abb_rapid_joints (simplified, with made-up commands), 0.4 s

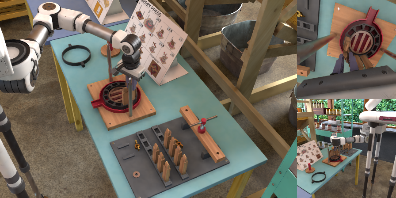R joints -64 91 94 118 91 86 96, 669 40 127, 0 0 -100, -50 87 0, 16. Torso joints 681. Base. Camera 276 -909 1135, 31 61 -73, 91 -42 3
MoveAbsJ [-64.2,91.3,94.1,118.0,90.8,85.8,96.2], v10, fine, tool0;
g_MoveTo 16.2;
Set_torso [681.1];
Set_base [0.0,0.0,0.0];

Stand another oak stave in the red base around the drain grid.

MoveAbsJ [-61.0,93.7,89.9,116.6,86.6,88.5,96.8], v150, fine, tool0;
g_MoveTo 30.2;
Set_torso [682.5];
